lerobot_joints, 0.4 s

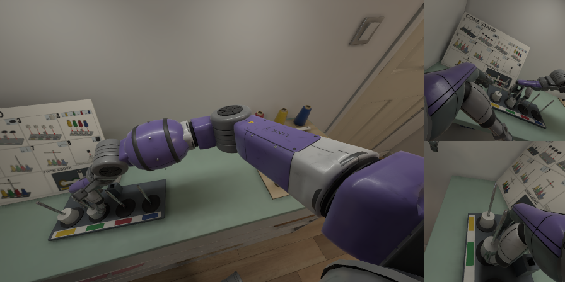R joints 99 8 -93 85 64 -43 42, 467 197 48, -24 23 -94, 69 73 0, 17, tips 15 24 124, 16 67 125, 7 45 63, -10 43 56. L joints 136 120 -119 104 146 -56 -15, 336 394 176, 6 -86 -50, -100 -7 0, 96, tips 15 12 123, 21 -106 124, 4 -106 125, -13 -107 122. Torso joints 409. Base. Head -29 46. Camera 164 -39 490, 61 -34 -72, -48 -87 0
{"right_j1.pos": 99.3, "right_j2.pos": 7.8, "right_j3.pos": -92.6, "right_j4.pos": 84.5, "right_j5.pos": 64.2, "right_j6.pos": -42.7, "right_j7.pos": 42.0, "right_grip.pos": 18, "right_thumb_x.pos": 15.2, "right_thumb_y.pos": 24.1, "right_thumb_z.pos": 124.4, "right_index_x.pos": 15.6, "right_index_y.pos": 67.3, "right_index_z.pos": 125.2, "right_middle_x.pos": 6.8, "right_middle_y.pos": 44.7, "right_middle_z.pos": 63.1, "right_ring_x.pos": -9.8, "right_ring_y.pos": 43.0, "right_ring_z.pos": 55.6, "left_j1.pos": 136.2, "left_j2.pos": 119.6, "left_j3.pos": -118.9, "left_j4.pos": 104.4, "left_j5.pos": 146.4, "left_j6.pos": -55.6, "left_j7.pos": -15.3, "left_grip.pos": 100, "left_thumb_x.pos": 15.0, "left_thumb_y.pos": 12.0, "left_thumb_z.pos": 123.1, "left_index_x.pos": 21.1, "left_index_y.pos": -105.7, "left_index_z.pos": 124.2, "left_middle_x.pos": 4.0, "left_middle_y.pos": -106.2, "left_middle_z.pos": 125.3, "left_ring_x.pos": -12.5, "left_ring_y.pos": -106.9, "left_ring_z.pos": 121.6, "t1.pos": 409.0, "forward.pos": 0.0, "left.pos": 0.0, "turn_left.pos": 0.0, "pan.pos": -29.0, "tilt.pos": 45.8}

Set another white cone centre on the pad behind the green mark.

{"right_j1.pos": 99.5, "right_j2.pos": 7.8, "right_j3.pos": -92.6, "right_j4.pos": 84.0, "right_j5.pos": 66.2, "right_j6.pos": -42.4, "right_j7.pos": 39.3, "right_grip.pos": 19, "right_thumb_x.pos": 15.2, "right_thumb_y.pos": 23.0, "right_thumb_z.pos": 124.4, "right_index_x.pos": 15.5, "right_index_y.pos": 68.6, "right_index_z.pos": 125.2, "right_middle_x.pos": 6.9, "right_middle_y.pos": 44.8, "right_middle_z.pos": 63.1, "right_ring_x.pos": -9.8, "right_ring_y.pos": 43.0, "right_ring_z.pos": 55.5, "left_j1.pos": 136.2, "left_j2.pos": 119.6, "left_j3.pos": -118.9, "left_j4.pos": 104.4, "left_j5.pos": 146.4, "left_j6.pos": -55.6, "left_j7.pos": -15.4, "left_grip.pos": 100, "left_thumb_x.pos": 15.0, "left_thumb_y.pos": 12.0, "left_thumb_z.pos": 123.1, "left_index_x.pos": 21.1, "left_index_y.pos": -105.7, "left_index_z.pos": 124.2, "left_middle_x.pos": 4.0, "left_middle_y.pos": -106.2, "left_middle_z.pos": 125.3, "left_ring_x.pos": -12.5, "left_ring_y.pos": -106.9, "left_ring_z.pos": 121.6, "t1.pos": 408.9, "forward.pos": -0.2, "left.pos": -0.1, "turn_left.pos": 0.0, "pan.pos": -28.8, "tilt.pos": 45.8}
